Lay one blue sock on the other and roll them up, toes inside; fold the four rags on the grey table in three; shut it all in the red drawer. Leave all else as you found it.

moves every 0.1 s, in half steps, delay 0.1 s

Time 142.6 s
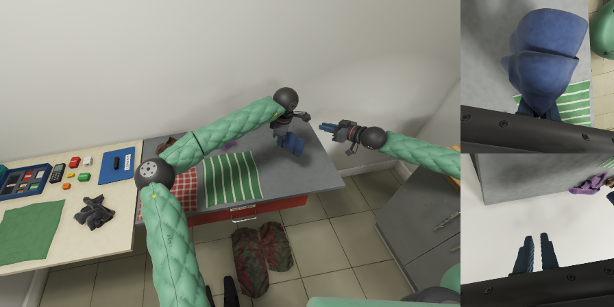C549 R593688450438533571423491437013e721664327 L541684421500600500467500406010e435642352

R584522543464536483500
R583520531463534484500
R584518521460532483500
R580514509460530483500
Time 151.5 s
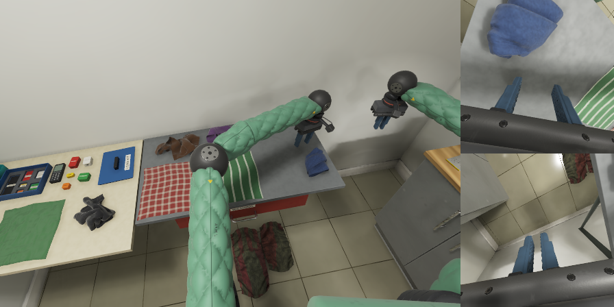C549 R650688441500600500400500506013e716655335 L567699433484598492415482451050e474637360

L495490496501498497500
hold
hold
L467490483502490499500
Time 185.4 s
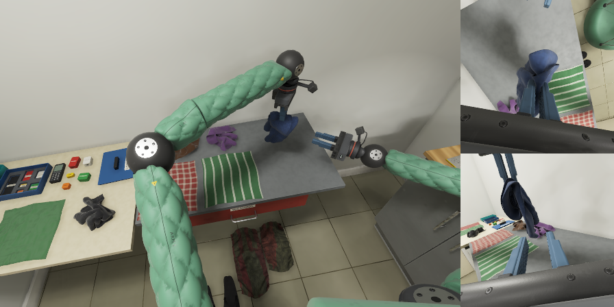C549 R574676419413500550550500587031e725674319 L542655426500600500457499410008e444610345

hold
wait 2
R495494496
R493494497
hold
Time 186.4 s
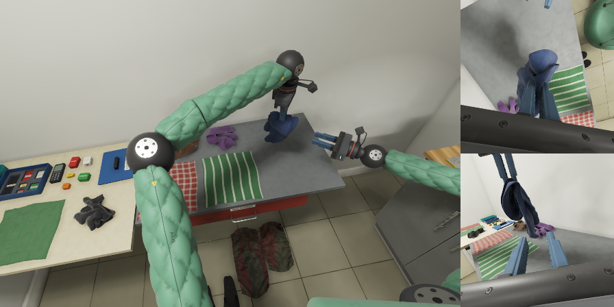C549 R574676419413500550550500587031e724673320 L542655426500600500458500409008e444610345

L478524565500474500500
L478522565501474502500
L479520562501476502500
L479518559502476499500
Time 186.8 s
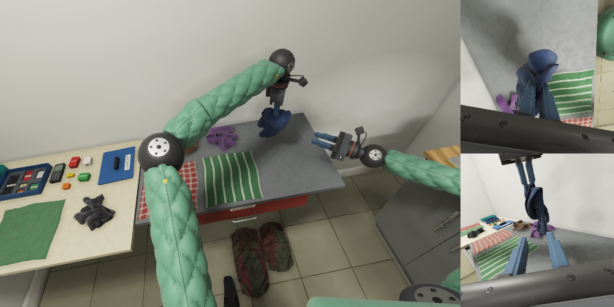C549 R574676420413500550550500587031e724673320 L537660441499600500475499403008e449614349

L478520560502474499500e549526523
L478520560503476501500
R496494498 L481520561503476501500
L479522562502476499500
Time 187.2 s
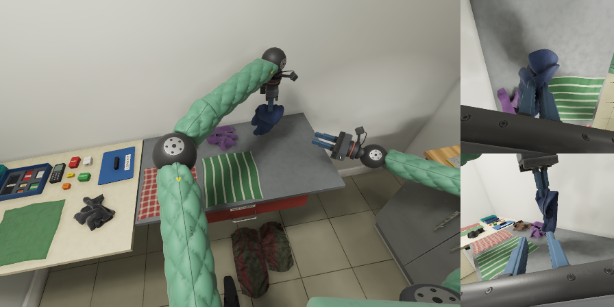C549 R574676419413500550550500587031e725673320 L533665455500600500493500400008e456617352

L479522562502476499500
L480520557501476502500
L488524529501486502500
L496528501
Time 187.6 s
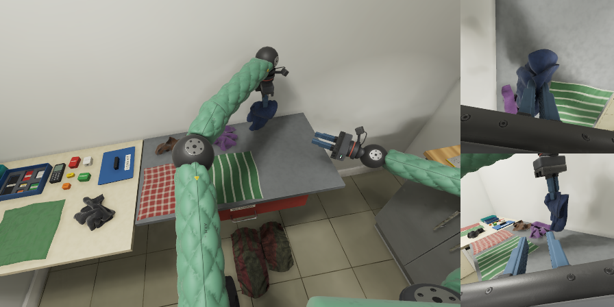C549 R574676420413500550550500587031e725673320 L529671469500600500511500401008e467624356

L495530489
L498530489
L501530490
L501532487
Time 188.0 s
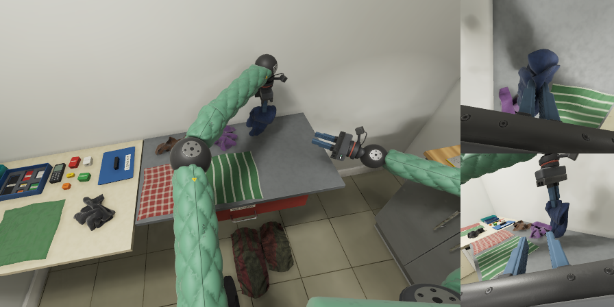C549 R574676419413500550550500587031e725673320 L529678467500600500511500401008e465627357

L501526480503498501500
L501520473504498499500
L502520470506500498500
L502520470504500499500
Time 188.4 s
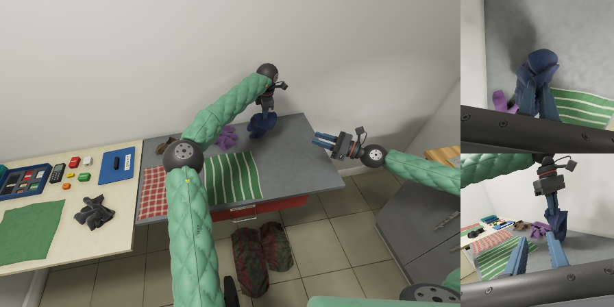C549 R574676419413500550550500587031e725673320 L529685463500600503511503401008e459629356

L503520472504500499500
L503522472506500501500
L502522470506500501500
L502520470504498499500e494504502
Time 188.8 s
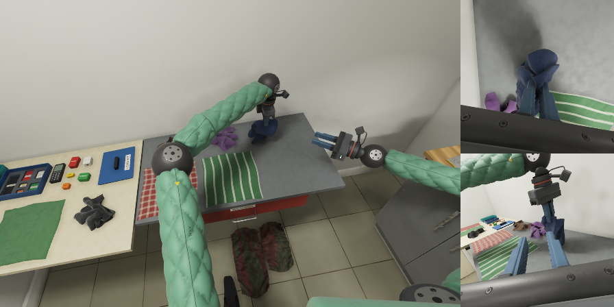C549 R574676419413500550550500587031e725673320 L530691457499600506511507401008e452629354

L500520471504498499500e493504500
L503520472506500501500e491514501
L503522472506500501500e491516501
L502522470504500499500e491512501
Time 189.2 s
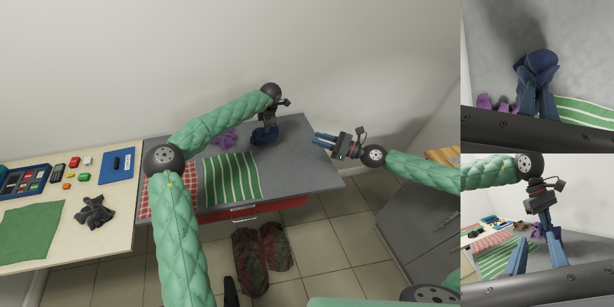C549 R574676419413500550550500587031e725673320 L531696451498599510511510401008e446628353

L502520470504500499500
L503520472504500499500
L500522471504500499500
L500522471506500501500
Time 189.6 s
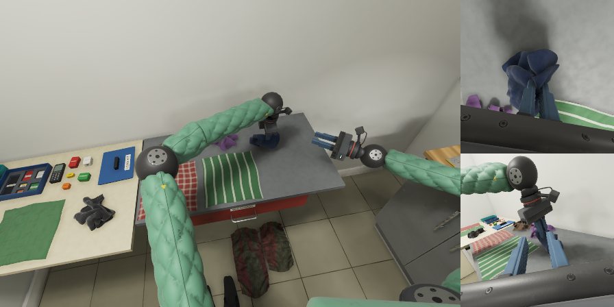C549 R574676419413500550550500587031e724673320 L531701446499599514511514402008e442628351

L503520472
L504520471504498499500
L502522470504498499500
L500522471506500501500
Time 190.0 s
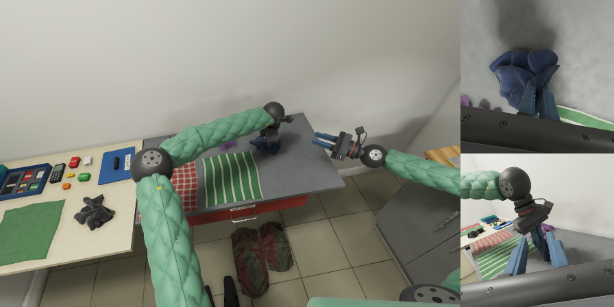C549 R574676419413500550550500587031e724673320 L532707440498598517511517402008e438628350

L501520473506500501500
L503520472506500501500
L502516474510500501500
L501510480513500501500
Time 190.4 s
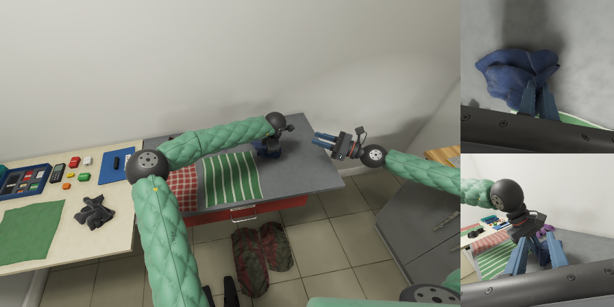C549 R574676419413500550550500587031e724673320 L533712434497598522511522403008e435628349

L501508483514500500500
L501508483516500502500e502494499
L499508481516500502500e504492499
L501508480516500502500
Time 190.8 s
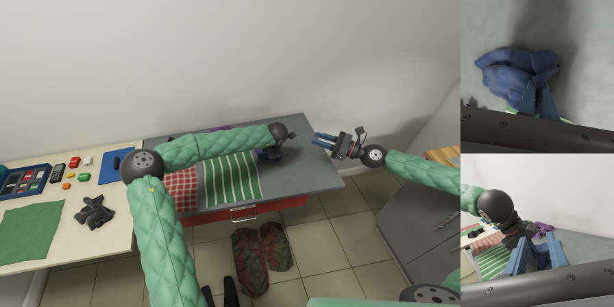C549 R574676419413500550550500587031e724673320 L533715430496595532510533406008e433626347

L501510480516500502500
L501508483513500501500
L501504490507500500500
hold
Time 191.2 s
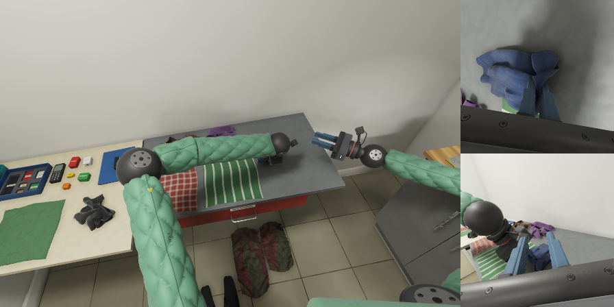C549 R574676419413500550550500587031e724673320 L534717427495591542510542410008e432623346

hold
L499494496500500500512
L501492494500500500532
L501490494
L500486493500500500514
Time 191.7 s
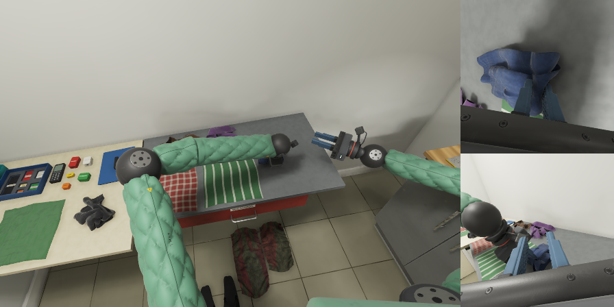C549 R574676419413500550550500587031e724673320 L534717427495590542510543410028e432623346

L498478489493500500500
L497468485486500497500
L495462482483498497500
L495462482482498498503
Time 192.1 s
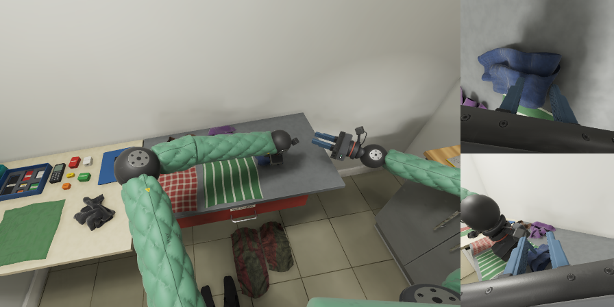C549 R574676419413500550550500587031e724673320 L534713425496593538510538408042e431621345

L495464482482500498500
L495466482482500498500
L495464482483500499500e507500503
L494462484484500498500e506496501
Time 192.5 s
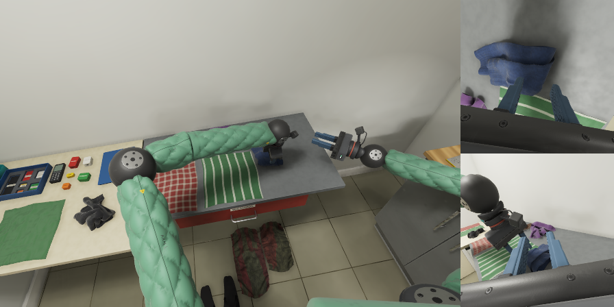C549 R574676419413500550550500587031e724673320 L533705421497597524511524404045e429620343

L485456496486500497500
L472454512487500499503
L464454519487500499500
L464452519489500498500
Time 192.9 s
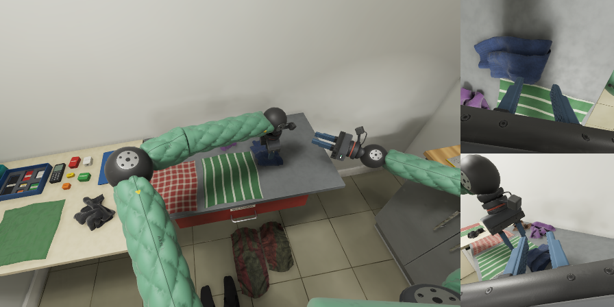C549 R574676419413500550550500587031e724673320 L530696421498599514511514402045e428618342

L466452518489500498500
L467452515490500499500
L467452515490500499500
L468454517490500499500
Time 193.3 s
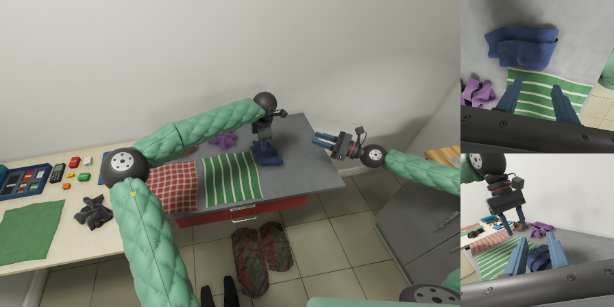C549 R574676419413500550550500587031e724673320 L522687425500600505512505401048e426617341

L481472511493500500500
L494490502
hold
hold
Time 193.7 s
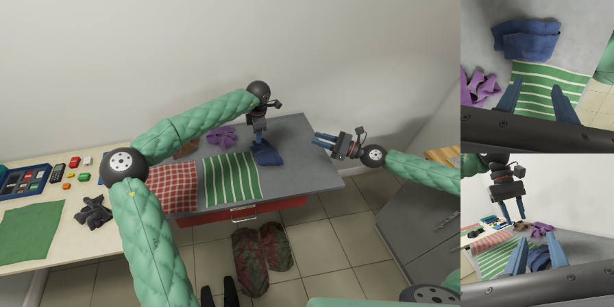C549 R574676419413500550550500587031e724673320 L518681428500600499512499401048e426617340

L503522515502498499497
L506546534502494499495e534532530
L507558543500494500500
L509554542500494500500
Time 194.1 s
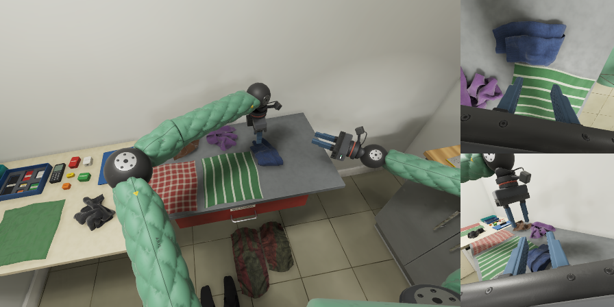C549 R574676419413500550550500587031e725673320 L519686432500600500514500401043e429619343

L508552540501492502500
L508552540503492501495
L508552540502494499500
L507550539502494499500
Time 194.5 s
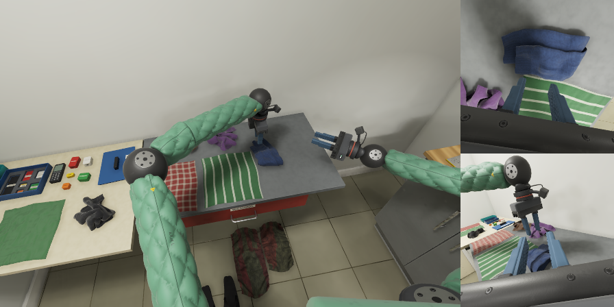C549 R574676419413500550550500587031e724673320 L521699442500600500519500402038e436627349

L506528523
L501508504
hold
hold
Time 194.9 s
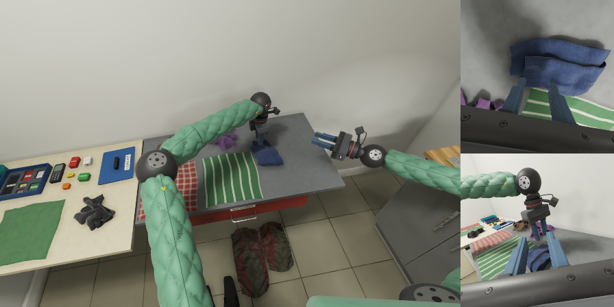C549 R574676420413500550550500587031e724673320 L522706447500600500522500402038e440632352

L501514502500498500500
L505534504500498500497
L505542504500498500500
L504538502500496500495
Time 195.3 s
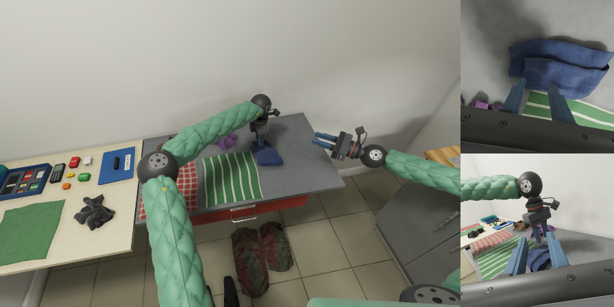C549 R574676419413500550550500587031e725673320 L523710448500600500522500403038e440635352

L504538502
L504534502503498501500e523526513
L503520501503498501500e521516510
L501504497500498500500
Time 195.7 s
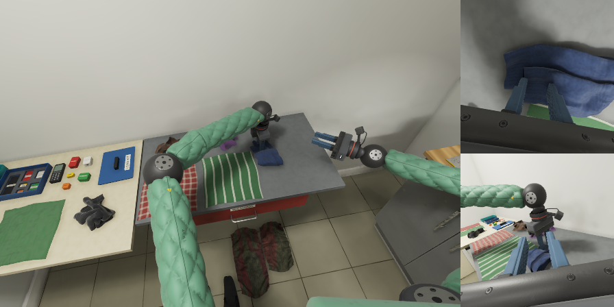C549 R574676419413500550550500587031e725673320 L524719449500600500524500403033e442639354

hold
hold
hold
L499498498
L499500498
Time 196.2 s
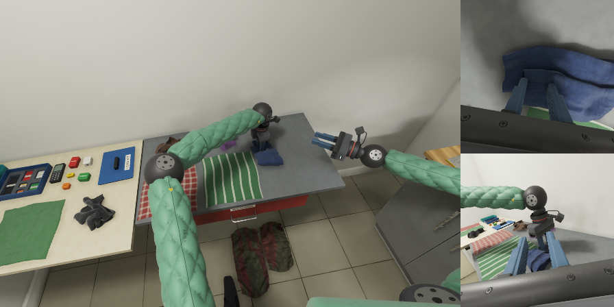C549 R574676419413500550550500587031e725673320 L524720449500600500525500403033e443639354

L499502498
L499504498
L498504497
L498502497
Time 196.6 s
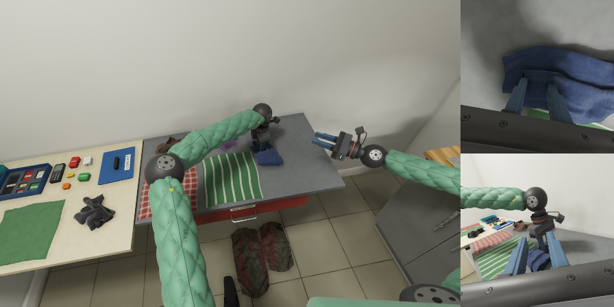C549 R574676419413500550550500587031e725673320 L524721449500600500525500403033e443640354

L499502498
L499502498
hold
L499500498
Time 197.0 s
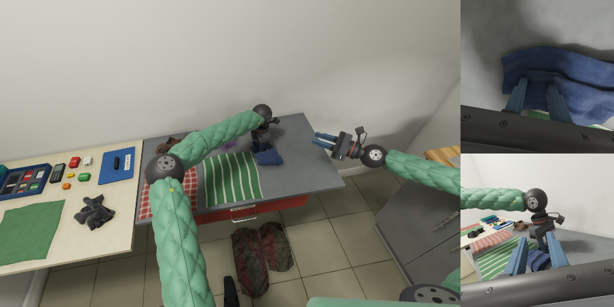C549 R574676419413500550550500587031e725673320 L524722449500600500525500403033e443640354

L499502498
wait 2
L499502496500500500492
hold
L499502498
hold
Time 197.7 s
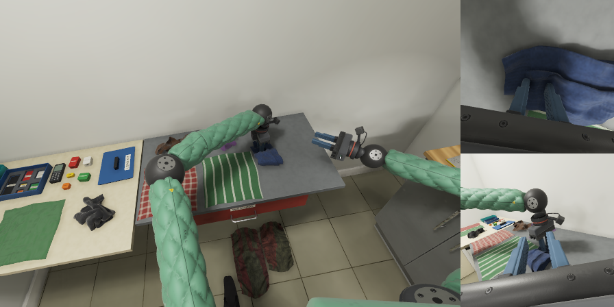C549 R574676419413500550550500587031e724673320 L524722449500600500525500403025e443640354

L499502498500500500494
hold
hold
hold
L499502496500500500492
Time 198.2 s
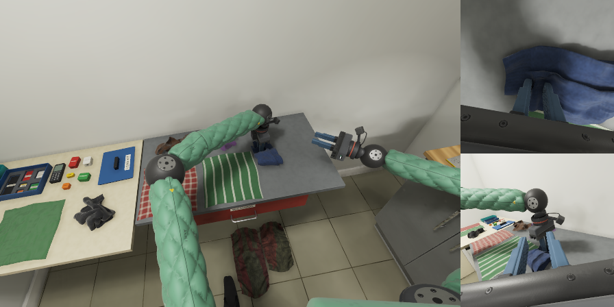C549 R574676419413500550550500587031e724673320 L524722449500600500525500403019e443640354

hold
hold
hold
L499502498500500500496
hold
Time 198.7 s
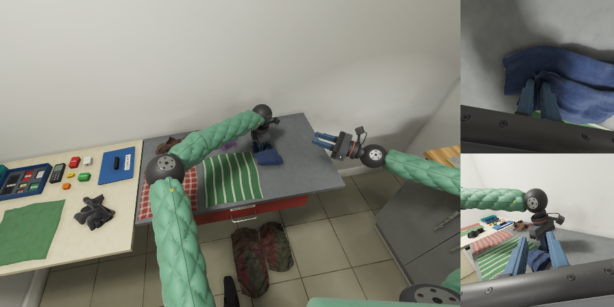C549 R574676419413500550550500587031e724673320 L524722449500600500525500403012e443640354

L498502497500500500495
hold
hold
hold
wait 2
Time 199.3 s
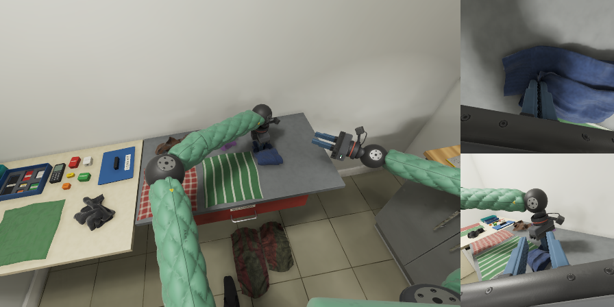C549 R574676419413500550550500587031e724673320 L524722449500600500525500403003e443640354

L500490493
L502476489
L502466489
L502462489
L502462489
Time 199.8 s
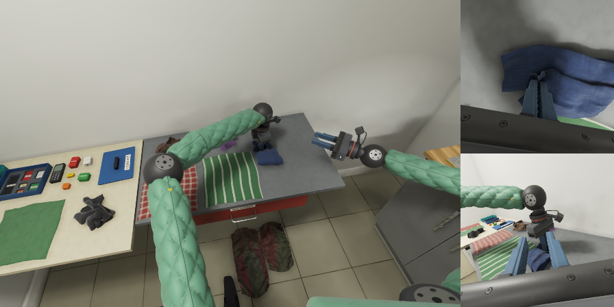C549 R574676419413500550550500587031e725673320 L524719448499600500525500403003e442638354

L502464489
L502464489
L502464489
L502464489
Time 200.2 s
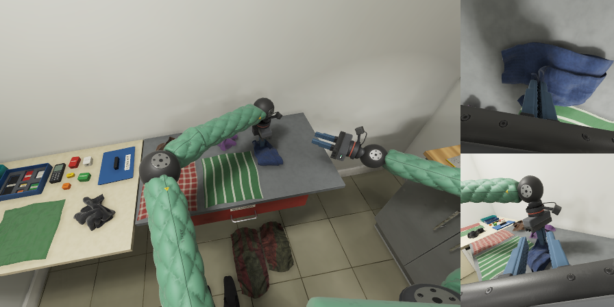C549 R574676419413500550550500587031e725673320 L525711446500600500525500403003e441634352

L502464489
L502466489
L504466488
L504464488
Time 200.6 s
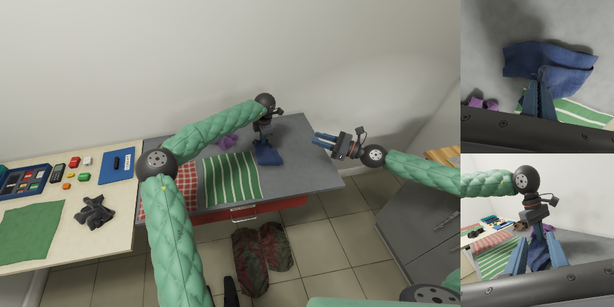C549 R574676419413500550550500587031e725673320 L526704444499600500525500403003e440630351

L503466486
L504466485e509488499
L504468485
L503466486
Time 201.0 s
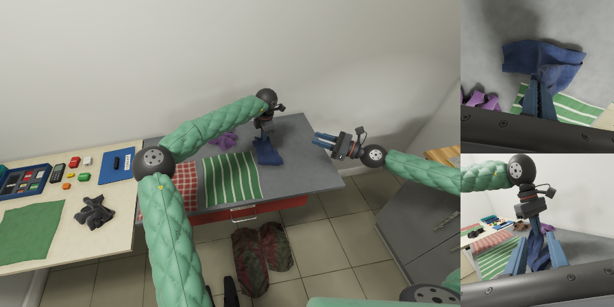C549 R574676419413500550550500587031e725673320 L527697441500600500525500403003e440626350

L503466486
L502466484
L502468484
L502468484
